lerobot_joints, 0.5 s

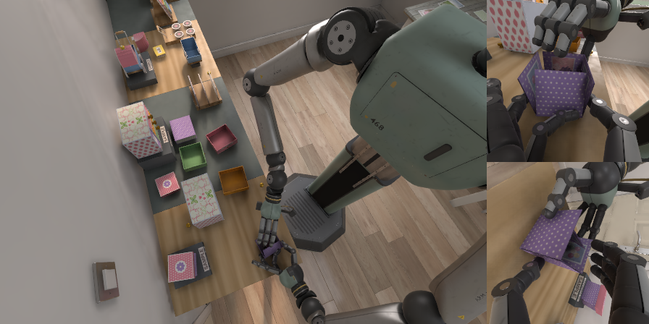R joints 22 41 -89 101 21 -21 39, 433 -20 70, 61 57 -55, 40 38 83, 73, tips 0 -47 145, 23 44 147, 0 44 147, -23 44 146. L joints 34 24 -66 43 -60 41 78, 430 45 36, -12 -93 -35, -99 12 1, 81, tips 0 37 146, 23 -99 132, 0 -62 148, -23 12 135. Torso joints 922. Base. Camera 545 -2 1003, -22 -32 -92, -81 58 -1
{"right_j1.pos": 22.1, "right_j2.pos": 41.2, "right_j3.pos": -88.6, "right_j4.pos": 100.7, "right_j5.pos": 20.9, "right_j6.pos": -20.6, "right_j7.pos": 39.2, "right_grip.pos": 58, "right_thumb_x.pos": 0.0, "right_thumb_y.pos": -46.5, "right_thumb_z.pos": 144.9, "right_index_x.pos": 23.0, "right_index_y.pos": 44.3, "right_index_z.pos": 146.9, "right_middle_x.pos": 0.0, "right_middle_y.pos": 44.3, "right_middle_z.pos": 146.9, "right_ring_x.pos": -23.0, "right_ring_y.pos": 44.3, "right_ring_z.pos": 146.3, "left_j1.pos": 33.7, "left_j2.pos": 23.7, "left_j3.pos": -65.8, "left_j4.pos": 43.2, "left_j5.pos": -59.6, "left_j6.pos": 40.9, "left_j7.pos": 78.1, "left_grip.pos": 64, "left_thumb_x.pos": 0.0, "left_thumb_y.pos": 36.6, "left_thumb_z.pos": 146.4, "left_index_x.pos": 23.0, "left_index_y.pos": -99.2, "left_index_z.pos": 132.1, "left_middle_x.pos": 0.0, "left_middle_y.pos": -62.2, "left_middle_z.pos": 147.5, "left_ring_x.pos": -23.0, "left_ring_y.pos": 12.3, "left_ring_z.pos": 134.6, "t1.pos": 922.5, "forward.pos": 0.0, "left.pos": 0.0, "turn_left.pos": 0.0}

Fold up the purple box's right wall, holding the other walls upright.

{"right_j1.pos": 22.1, "right_j2.pos": 41.0, "right_j3.pos": -88.6, "right_j4.pos": 100.5, "right_j5.pos": 21.0, "right_j6.pos": -20.4, "right_j7.pos": 39.3, "right_grip.pos": 58, "right_thumb_x.pos": 0.0, "right_thumb_y.pos": -46.3, "right_thumb_z.pos": 145.0, "right_index_x.pos": 23.0, "right_index_y.pos": 44.6, "right_index_z.pos": 146.9, "right_middle_x.pos": 0.0, "right_middle_y.pos": 44.6, "right_middle_z.pos": 146.9, "right_ring_x.pos": -23.0, "right_ring_y.pos": 44.4, "right_ring_z.pos": 146.2, "left_j1.pos": 33.7, "left_j2.pos": 23.6, "left_j3.pos": -65.7, "left_j4.pos": 43.2, "left_j5.pos": -59.5, "left_j6.pos": 40.9, "left_j7.pos": 78.1, "left_grip.pos": 49, "left_thumb_x.pos": 0.0, "left_thumb_y.pos": 41.5, "left_thumb_z.pos": 146.4, "left_index_x.pos": 23.0, "left_index_y.pos": -98.4, "left_index_z.pos": 132.1, "left_middle_x.pos": 0.0, "left_middle_y.pos": -40.3, "left_middle_z.pos": 149.1, "left_ring_x.pos": -23.0, "left_ring_y.pos": 1.2, "left_ring_z.pos": 135.4, "t1.pos": 922.4, "forward.pos": 0.0, "left.pos": 0.0, "turn_left.pos": 0.0}
